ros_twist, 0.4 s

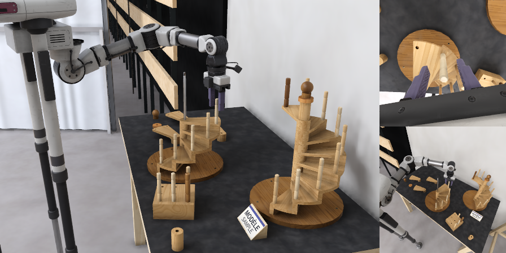R 667 -404 267, 2 0 -100, -3 -100 0, 52. Base. Camera -178 -1591 746, 49 80 -36, 85 -52 0

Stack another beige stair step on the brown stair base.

twist: {linear: {x: 0.000, y: 0.000, z: 0.001}, angular: {x: 0.00, y: 0.00, z: 0.00}}
gripper: {position: 0.088}
cmd_vel: {linear: {x: 0.000, y: 0.000}, angular: {z: 0.000}}
